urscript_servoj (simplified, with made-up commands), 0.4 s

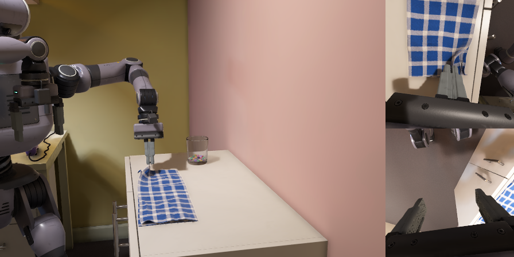R joints 108 7 -88 98 -72 91 -88, 341 23 1004, 0 0 -100, 0 100 0, 94. L joints 51 99 -67 128 -93 59 -11, 326 390 850, 22 -16 -96, -66 -75 -2, 2. Torso joints 327. Camera 1301 -401 1207, -69 70 -20, 72 70 -1
right: servoj([1.8845, 0.1151, -1.5346, 1.7172, -1.2525, 1.5945, -1.5310])
right: rq_move(0)
left: servoj([0.8882, 1.7255, -1.1666, 2.2308, -1.6307, 1.0248, -0.1937])
left: rq_move(250)
set_torso([0.327])

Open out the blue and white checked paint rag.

left: servoj([1.0120, 1.3668, -1.0487, 1.9035, -1.6773, 1.5692, -0.5547])
left: rq_move(254)
